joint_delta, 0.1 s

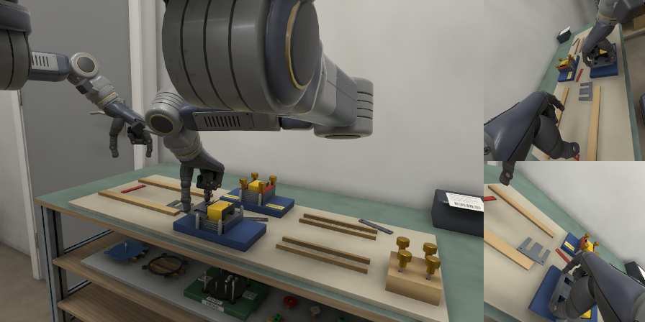R joints 2 78 -98 104 40 -95 103, 400 60 72, 0 -1 -100, 100 0 0, 42, tips 15 8 125, 16 86 126, 7 45 63, -10 42 56, -22 42 51. L joints 84 90 -92 102 111 -58 -38, 435 299 145, 0 0 -100, -64 77 0, 46, tips 15 -5 125, 15 -88 125, 6 -44 74, -10 -40 66, -22 -39 60. Torso joints 561. Base. Camera -157 -336 329, 86 45 -23, 47 -88 4

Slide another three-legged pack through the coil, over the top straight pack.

R520501494517498502498485t501521498i500481498m500500500r500500500l500500500 L500500500500500500500499t500500500i500500500m500500500r500500500l500500500 B500500500
